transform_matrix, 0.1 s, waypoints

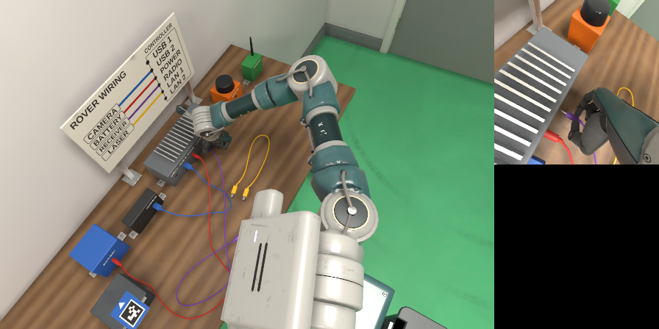R 557 -312 857, 15 43 -89, 0 -90 -44, 1, tips 18 35 107, 20 56 108, 7 46 63, -10 43 56, -22 42 51. Base. Camera 66 55 1804, 32 -35 -88, -85 -52 -11
matrix: 0.989 -0.005 0.151 0.557 -0.070 -0.900 0.431 -0.312 0.134 -0.437 -0.890 0.857; gripper: 0.001; thumb: 0.018 0.035 0.107; index: 0.020 0.056 0.108; middle: 0.007 0.046 0.063; ring: -0.010 0.043 0.056; little: -0.022 0.042 0.051
base: 0.000 0.000 0.000

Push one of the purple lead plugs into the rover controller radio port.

matrix: 0.988 -0.005 0.153 0.558 -0.071 -0.900 0.431 -0.313 0.135 -0.437 -0.889 0.858; gripper: 0.000; thumb: 0.019 0.041 0.104; index: 0.020 0.050 0.104; middle: 0.007 0.045 0.063; little: -0.021 0.042 0.051
base: 0.000 0.000 0.001
